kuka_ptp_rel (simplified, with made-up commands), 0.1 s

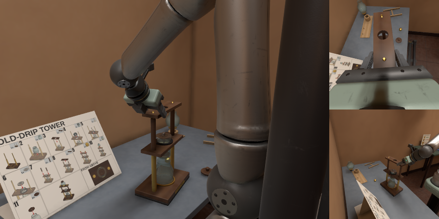R joints 3 -1 -2 129 -60 54 -69, 414 -188 324, 17 -72 -68, -98 -22 -1, 60. Torso joints 454. Base. Camera -101 395 550, 61 -75 -27, -78 -63 0

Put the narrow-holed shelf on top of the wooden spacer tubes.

PTP_REL {A1 0.05, A2 0.06, A3 -0.05, A4 -0.12, A5 0.02, A6 -0.04, A7 -0.12}
GRIP(46.5)
